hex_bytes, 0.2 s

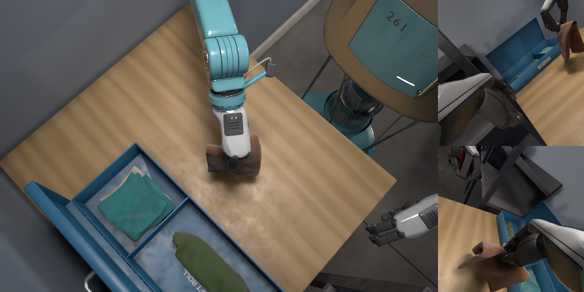R 41 734 209, 0 100 -7, 10 -7 -99, 0, tips 14 36 125, 21 51 126, 4 50 126. L 338 770 68, -28 96 -3, 78 25 57, 31, tips 15 -24 124, 21 -70 125, 4 -70 125. Base. Camera 1773, 1 96 29, 100 -1 0

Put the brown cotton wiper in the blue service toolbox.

75E7BF7DF7CB7E7956FFF800800800800800800800800800800800800800800800ADC800800800800800800800800800800800800
